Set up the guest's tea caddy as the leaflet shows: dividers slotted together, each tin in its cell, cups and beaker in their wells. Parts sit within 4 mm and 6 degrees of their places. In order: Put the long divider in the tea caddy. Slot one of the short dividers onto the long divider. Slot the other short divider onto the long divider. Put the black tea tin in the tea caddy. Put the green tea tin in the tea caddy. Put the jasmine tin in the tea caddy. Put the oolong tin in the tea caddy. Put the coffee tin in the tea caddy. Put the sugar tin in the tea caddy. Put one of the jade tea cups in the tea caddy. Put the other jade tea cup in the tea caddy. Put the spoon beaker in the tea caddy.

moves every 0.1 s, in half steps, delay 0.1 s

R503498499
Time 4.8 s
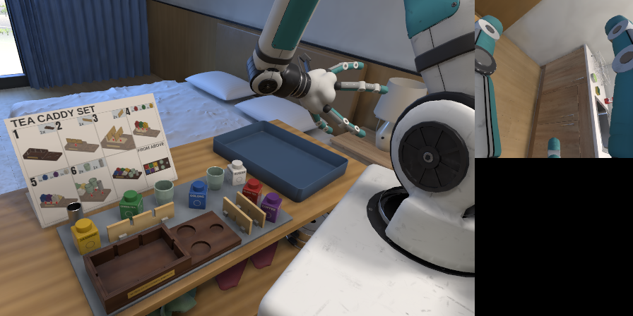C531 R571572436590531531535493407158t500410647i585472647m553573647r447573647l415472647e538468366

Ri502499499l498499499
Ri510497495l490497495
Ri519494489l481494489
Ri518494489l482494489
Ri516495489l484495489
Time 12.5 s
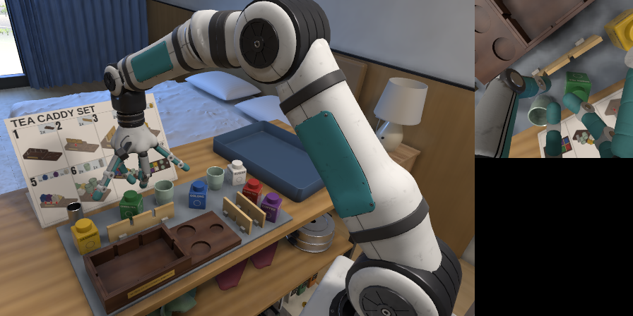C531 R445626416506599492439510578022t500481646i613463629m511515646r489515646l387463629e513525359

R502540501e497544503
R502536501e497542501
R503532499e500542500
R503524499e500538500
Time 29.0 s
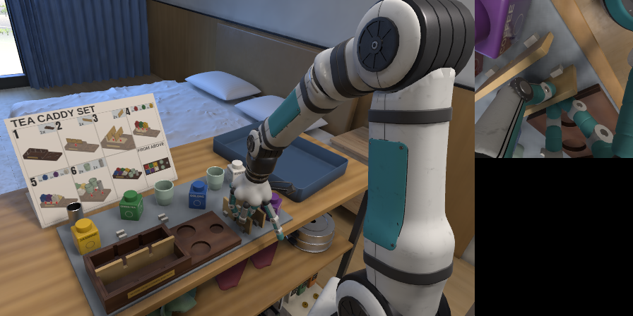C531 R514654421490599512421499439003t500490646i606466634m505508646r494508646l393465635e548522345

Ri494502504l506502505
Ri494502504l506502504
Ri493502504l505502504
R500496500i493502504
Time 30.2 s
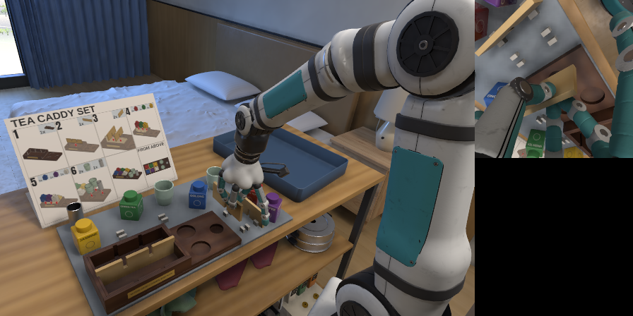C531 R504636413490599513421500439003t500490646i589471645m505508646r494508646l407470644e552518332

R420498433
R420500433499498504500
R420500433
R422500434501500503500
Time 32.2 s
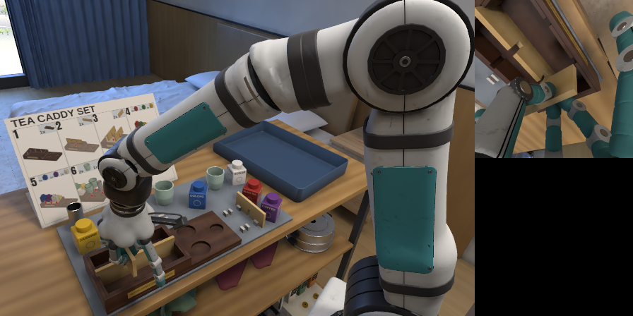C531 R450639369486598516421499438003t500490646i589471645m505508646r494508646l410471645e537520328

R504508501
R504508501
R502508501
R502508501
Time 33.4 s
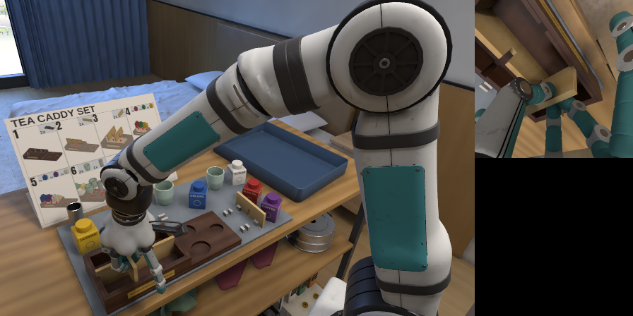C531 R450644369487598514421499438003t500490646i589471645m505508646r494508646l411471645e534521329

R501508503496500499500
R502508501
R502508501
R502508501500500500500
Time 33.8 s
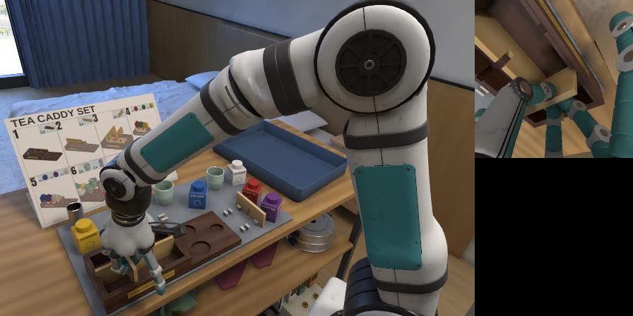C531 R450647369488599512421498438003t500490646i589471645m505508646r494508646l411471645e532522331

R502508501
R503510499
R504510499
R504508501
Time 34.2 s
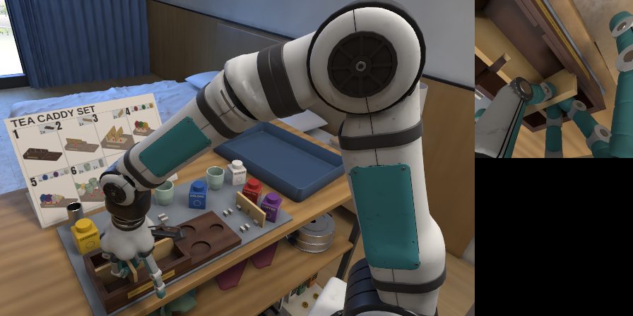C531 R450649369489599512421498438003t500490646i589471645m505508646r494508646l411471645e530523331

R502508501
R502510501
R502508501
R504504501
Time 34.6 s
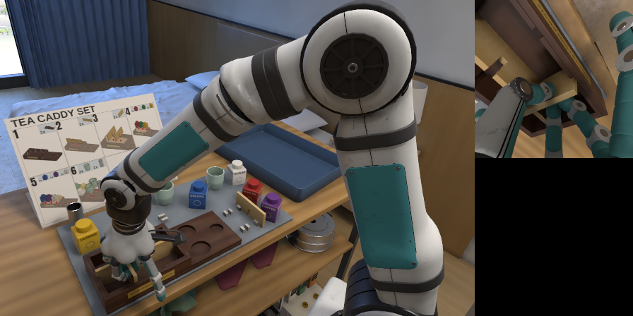C531 R450651369489599512421498438003t500490646i589471645m505508646r494508646l411471645e529523332

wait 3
Rt500516490m490486490r508490493
Rt500501500m500499500r500499500
Rt500499500m500501500r500501500
Rm500500499r500500499
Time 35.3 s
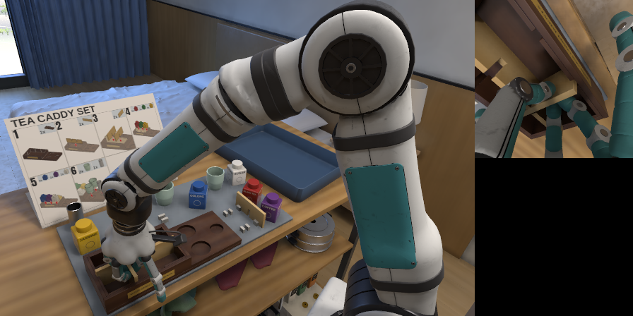C531 R450652369488599512421498438007t500488647i589471645m506509647r493509647l411471645e529523332

Rt500500499m500500499r500500499
Rt500500499m500500499r500500499
Rt500496499i502499499m503503499r498503499l498499499
Rt500492500i511496494m504505500r497505500l488496494
Ri516495491l487496492
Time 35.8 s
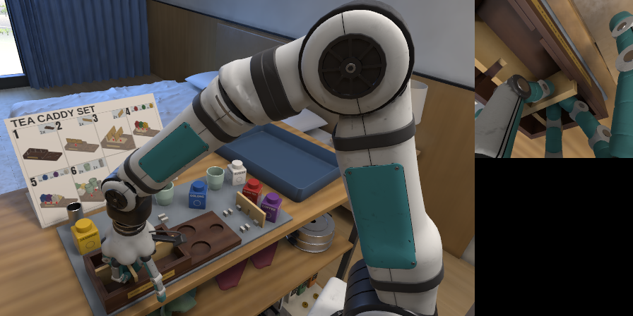C531 R450652369489599512421498438010t500487646i589471645m507510646r492510646l411471645e528523332

Rt500497501l487496492
Ri512496491m501502500l488496491
Ri509497492r499501500l490497492
Rl492497493
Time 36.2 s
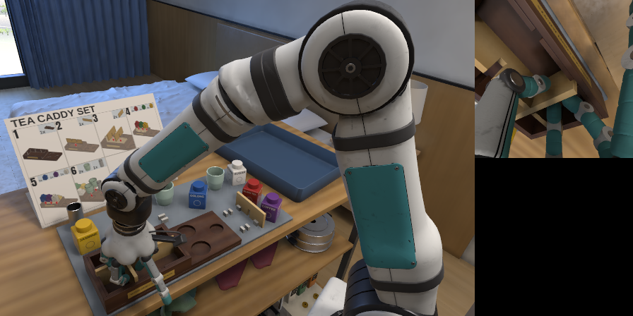C531 R450652369489599512421498438021t500481647i605466636m511514647r490515646l396466636e528523332

Ri505498496
hold
R502490501
R502476501l499500499
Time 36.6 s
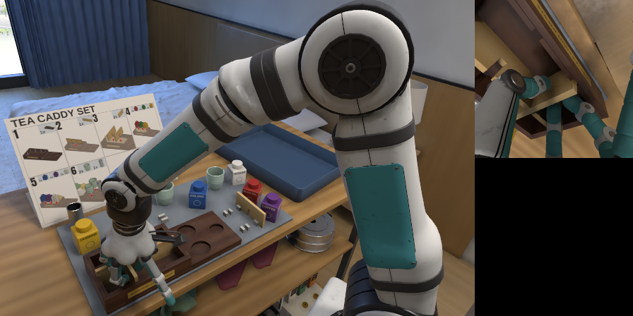C531 R450652369489599512421498438022t500481647i613463629m511515646r489515646l388463630e529523332

R510456507t500501500
R521438519499500497500t500505498i499501501m498497499r502497499l501500501
R538444539497502495500t500501500i500501500m499499500r500499500l499500500
R556472562494504492500t500502499m499498499r501498499l500500501
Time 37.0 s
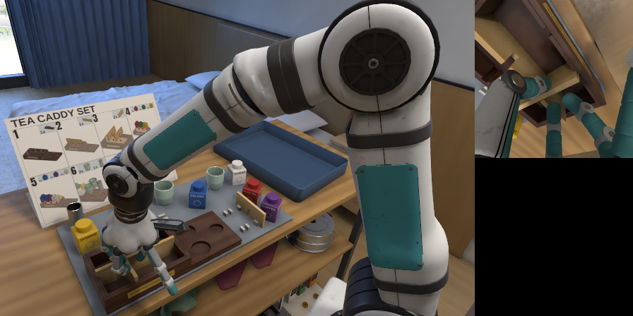C531 R453642372490599512421499438018t500484646i612464630m510514646r490514646l388463629e536521330

R568492578495504490500t500506497i497501503m497495497r503495497l504501504
R573500582495502490500t500499500i500499500m500499500r500501500l501500500
R573500582495502490500t500503499i498500502m498498499r502498499l501500501
R573498582495502490500t500504498i497501503m497497498r503497498l502501502
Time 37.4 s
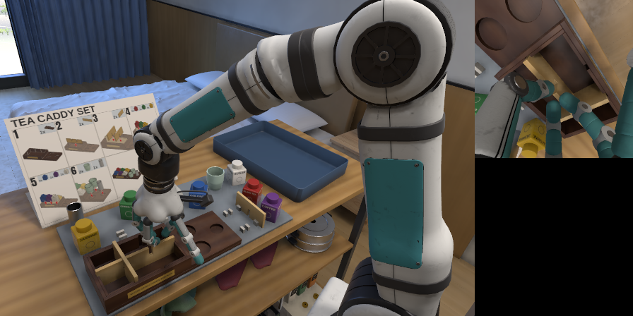C531 R465640386496600508420501440012t500487644i612464631m508511645r491512644l390464632e538521334

R573498580495504490500t500507496i493502506m496495497r503495497l505502504
R573498580495504490500t500496502i502499498m502503502r498502502l497499497
R573500580495502490500t500493504
R573500582497502491500
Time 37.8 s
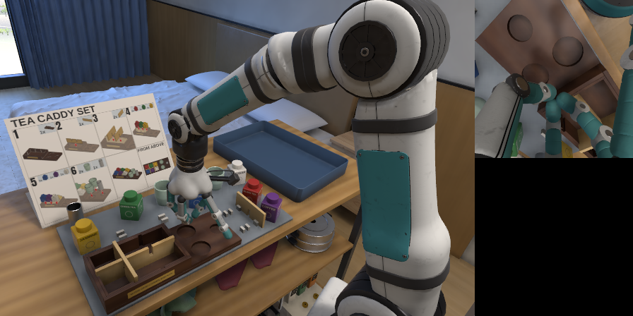C531 R481640404503600503419504442006t500490642i608465634m507509644r492509643l393465635e539522340

R573500582497504491500l497499497
R573498580495504488500i501500499
R572498579495502488500
R572500579497502491500
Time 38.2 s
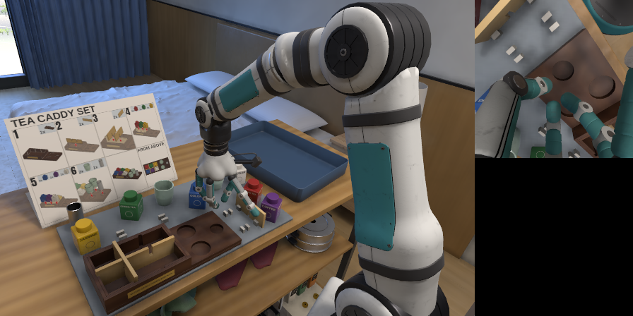C531 R497640422510600498418507443017t500483647i612463630m510513646r490513646l388463629e539525350

R569506574497502491500
R561520565497502491500
R542530547498502493500
R521534521
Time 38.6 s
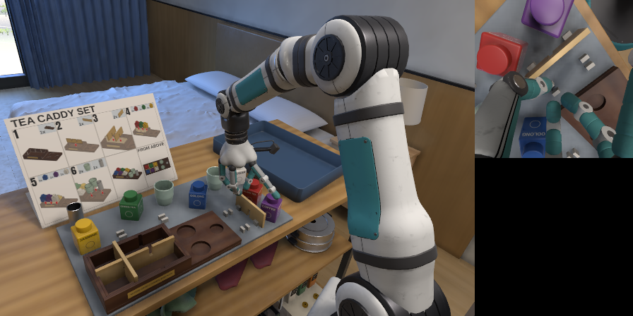C531 R512642438516598494418510444017t500483647i613463629m510514646r490513646l387463629e539530361

R506524502
R501510498
hold
hold
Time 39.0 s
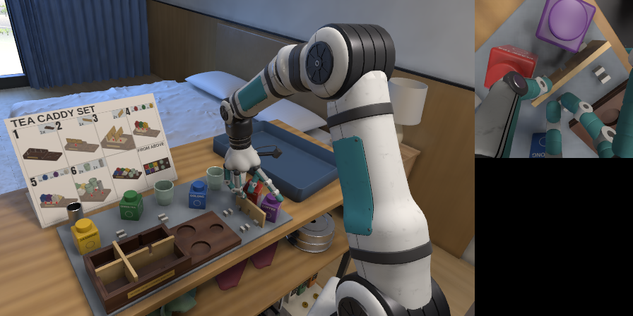C531 R514647441518598494418512444017t500483647i613463629m510514646r490513646l387463629e538532365

hold
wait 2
R499498496
hold
hold
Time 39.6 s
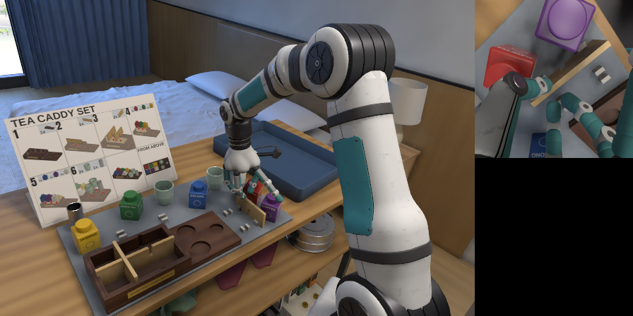C531 R514647440518598494418512445017t500483647i613463629m510514646r490513646l387463629e538532365

hold
R503506499
R505512497
R505516497
R503516499t500502500m499499500r501499500
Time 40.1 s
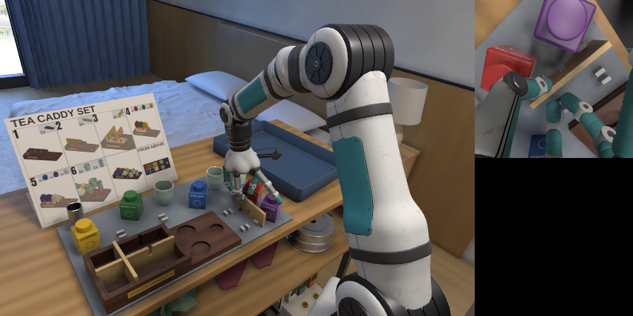C531 R514649440518598494418512445017t500483647i613463629m510514646r490513646l387463629e538533365

R500514500t500503499m499499499r501499499
R500510500t500508496i497501503m496494497r504495497l503501503
R500508500t500501500i500500499m501500500r500501500l500501500
R500506500t500504498i498501502m498497498r503497498l502501502
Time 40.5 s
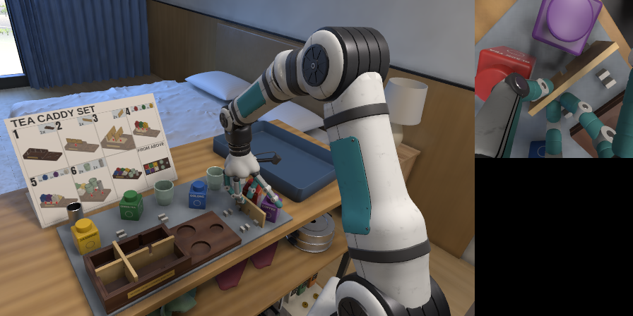C531 R514652440518598494418512445013t500487645i612463630m508512645r491512645l388463629e538534367

R500504500t500508495i496501503m496494496r504494496l506502505
Rt500511493i495502504m494492494r506491494
R501500498t500509495i494502505m495493496r505493496l506502505
Rt500511493m494492494r506491494l506502505
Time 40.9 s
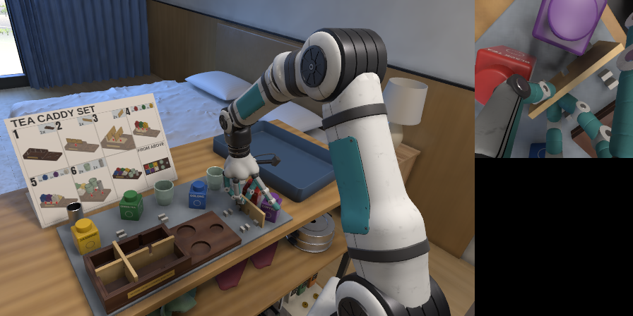C531 R514654441518598494418512445007t500490644i606466636m507509644r493510644l392465634e537534367

Rt500520486m489485488r511485488l506502504
Rt500524482i499500500m487482485r513481485l506502504
Ri498501501m487482485l506502504
Rt500523482r512481485l507502504
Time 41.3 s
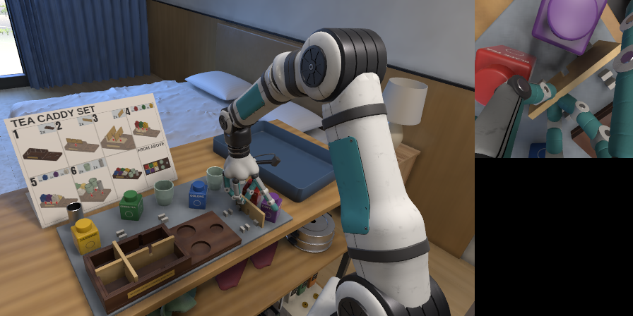C531 R514654440518598494418512445005t500491643i602467639m506509643r494509644l399468639e537534367

Rr512481484l507502504
Ri503499498m487482484l506502503
R503498499l506502503
R503494499
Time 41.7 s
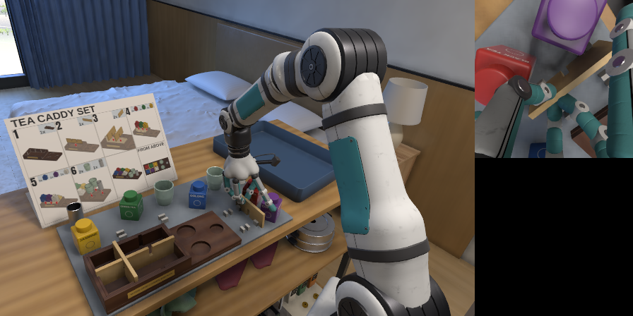C531 R514654440518598494418512444004t500491644i596469643m506508644r494509644l407470643e537534367

R503488499
R502484501
R502484501
hold
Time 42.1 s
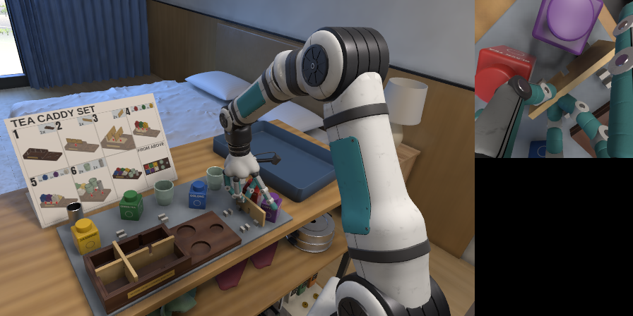C531 R514652440518598494418512444004t500491644i598468642m506508644r494509644l411471645e538534367

hold
hold
R501484498
R501466498
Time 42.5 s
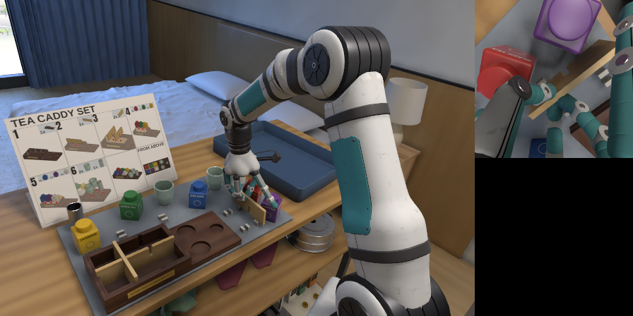C531 R514651440518598494418511444004t500491644i598468642m506508644r494509644l411471645e538533366

R495442494
R486428485
R462438467497500501500
R440460450
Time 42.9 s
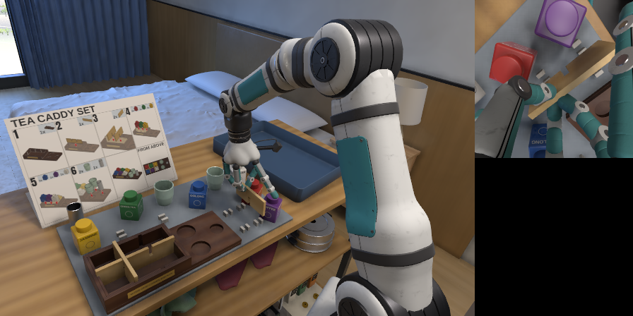C531 R512638438517598494418511445004t500491643i598468641m506509644r494509644l411471645e539529359

R427480439
R424492436498500499500
R424498434496500501500
R424498436
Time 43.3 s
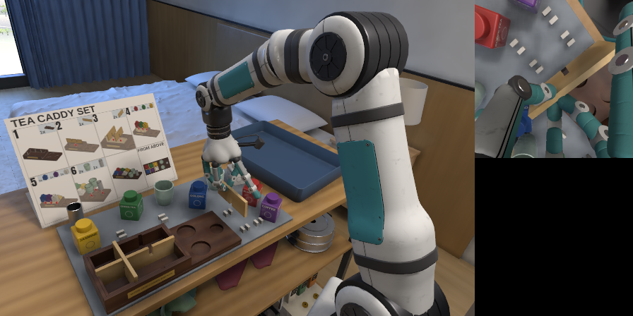C531 R495635425518598493418511444004t500491643i598468641m506509644r494509644l411471645e535527354

R426498437497500501500
R424498436497500501500
R424498436497500501500
R425498439497500501500r512480483
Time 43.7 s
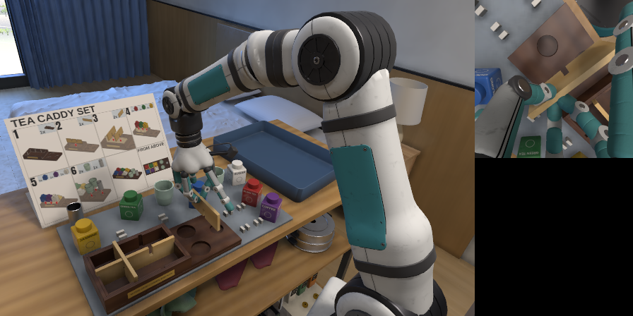C531 R480635413517598492418510444004t500491643i598468641m506509644r494509644l411471645e531527351

R425498439
R426498437496500501500
R429498440
R435500446497500503500
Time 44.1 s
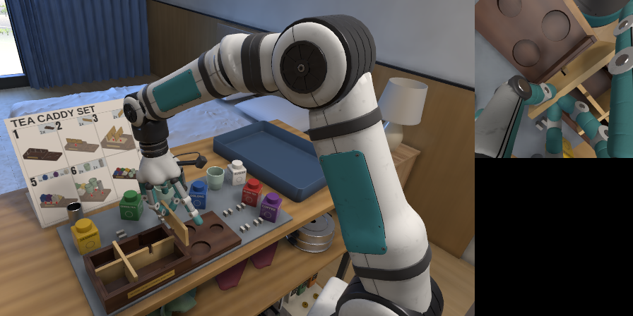C531 R463634399518598490418509444004t500491643i598468641m506509644r494509644l411471645e524529348

R457508463
R482514484
R497510495
hold
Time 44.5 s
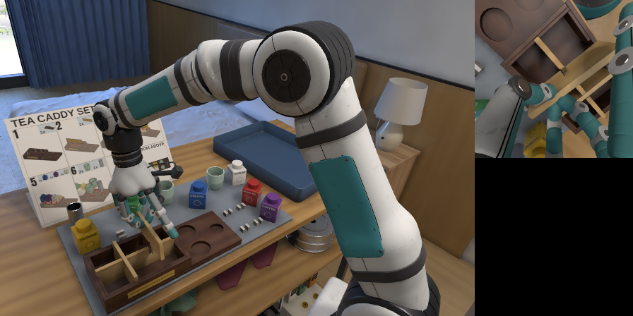C531 R453636391517598489418508444004t500491643i598468641m506509644r494509644l411471645e519531346

R502498501
hold
R502500501
R504504501497498501500
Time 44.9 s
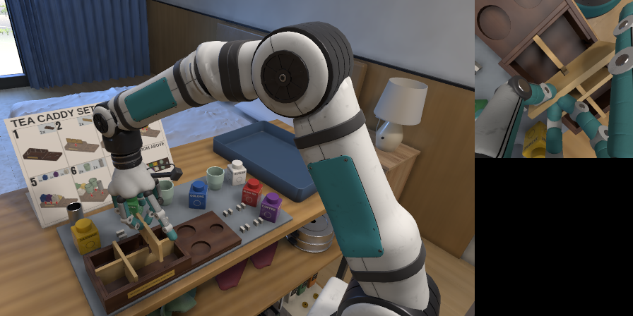C531 R453637391516598489418507444004t500491643i598468641m506509644r494509644l411471645e519531346

R503508503493494502500
R503508503
R504508501
R504508499
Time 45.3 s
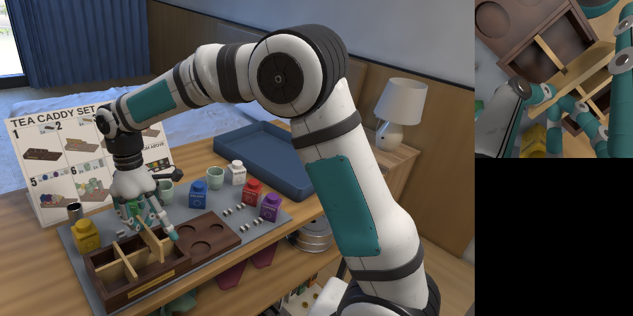C531 R453639391516598486419505441004t500491643i598468641m506509644r494509644l411471645e518532348

R502508501
R502510501t500522483m488481484r511480483
R502510501
R502506501
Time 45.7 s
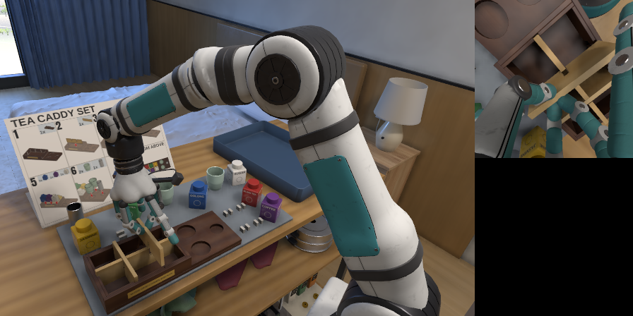C531 R453641391516598486419505441004t500491644i598468641m506508644r494509644l411471645e517533348

R501502503
R501502503501500503500
R502504501503500503500
R505506497503500503500
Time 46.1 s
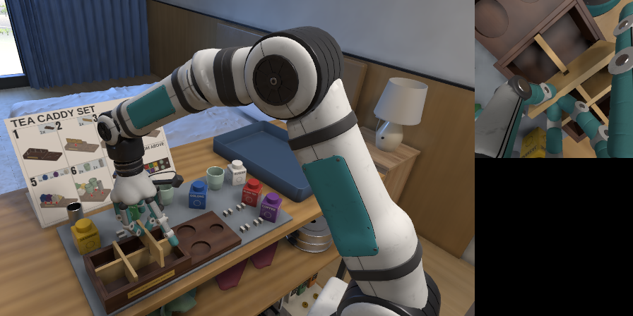C531 R453643391515598487419505441004t500491644i598468641m506508644r494509644l411471645e517533348

R505508497503500503500
R505508497503500503500
R505506497503500503500
R504508499
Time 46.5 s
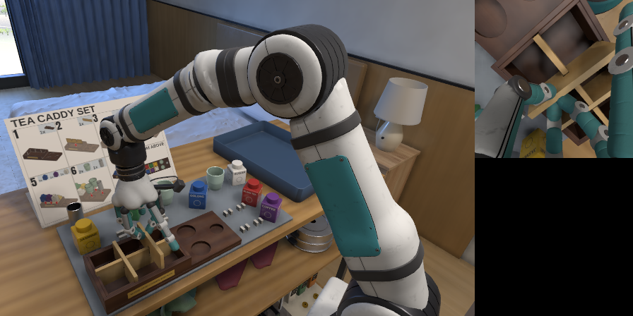C531 R453645391513599489419504442004t500491644i598468641m506508644r494509644l411471645e518532348

R502508501
R502510501
R502510501
R503510499
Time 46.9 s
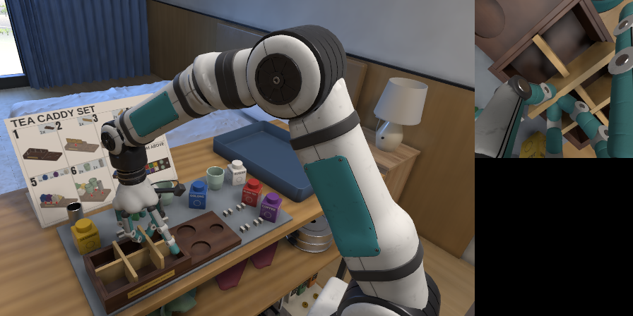C531 R453647391513599490419504442004t500491644i598468641m506508644r494509644l411471645e517533348

R503508499
R502508501
R504510501
R504510501
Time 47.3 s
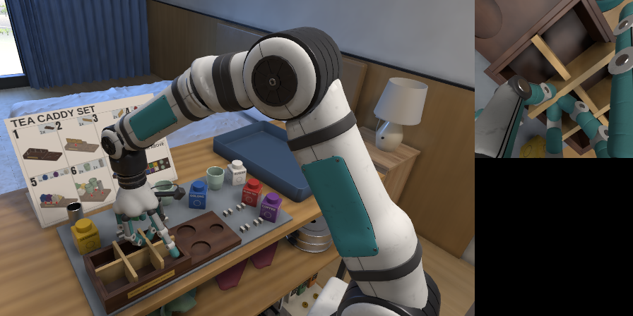C531 R453649391513599490419504442004t500491644i598468641m506508644r494509644l411471645e517533348

R502508501
R502504501
hold
hold
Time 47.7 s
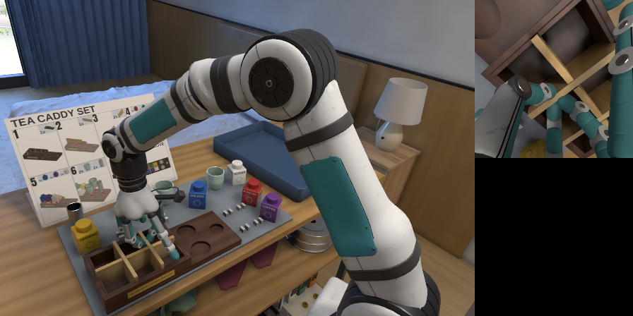C531 R453651391513599490419504442004t500491644i598468641m506508644r494509644l411471645e516534349

hold
hold
R504498501
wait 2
Rt500518487i501499499m490484487r509483487
Rt500507496i501500500m496493496r504493496
Rt500499500m500501500r500501500
hold
R504500501t500500499m500501499r500500499
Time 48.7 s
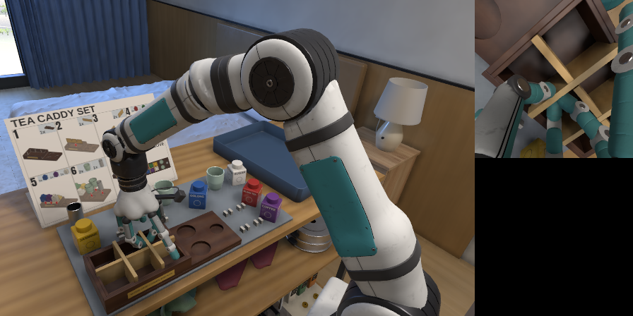C531 R453651391513599490419504442007t500489644i598469642m507510644r493510645l411471645e516534349

Rt500500499i499500501m500500499r499500499
R504498499r500499499
R504490499i499500501
R504478501i501500500m500499500
R502462501
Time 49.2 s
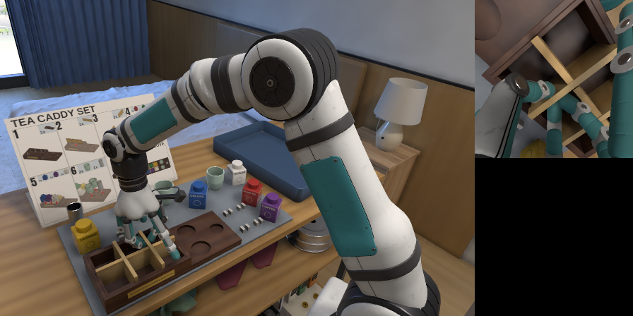C531 R453651391513599490419504442010t500488644i598469642m507511644r493511644l411471645e516533349

R502450501
R502456501t500498501i505498496m501501500r499500500l492497496
R502470501t500496502i510496493m502503502r498502502l487496492
R502484501t500495502i510496492m502504502r498503502l487496492
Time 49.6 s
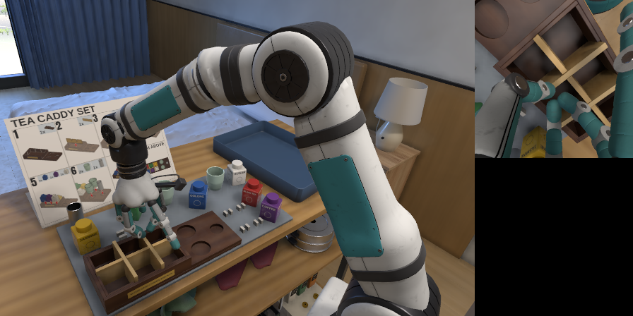C531 R453642391512599490419504442009t500488644i599468641m508510644r492511644l410471645e519531347

R502494501t500496502i510497492m502503502r498503502l487496491
Rt500497501i507498494m501502501l490497493
Rt500498501r499502501l492497494
Rm501501501l494498495
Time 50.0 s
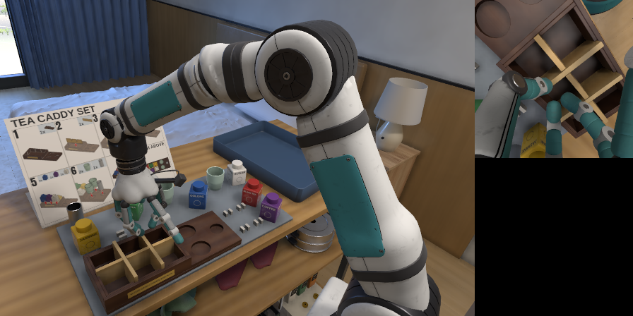C531 R453640391513599490419504442017t500483646i610464632m510513646r490513646l394466635e520531346

Rt500491504i498501502m506508504r494508504l500500499
Rt500469508i490503508m519526507r481525507l509503507
Rt500447505i480506514m533545505r467545505l519506513
Rt500446499i477507514m536550497r464550497l522507513
